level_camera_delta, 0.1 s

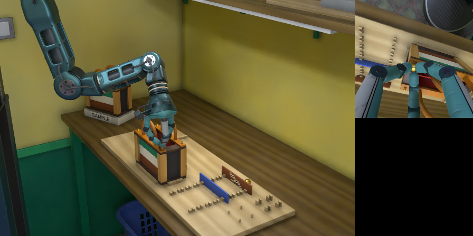R -55 639 1312, 1 100 1, -31 -1 95, 9, tips 0 -13 151, 10 6 150, -11 7 151. Base. Camera 813, 0 39 92, 100 1 0

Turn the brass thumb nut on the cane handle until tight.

R501498500499533501491t500502499i497498498m504498498 B500500500
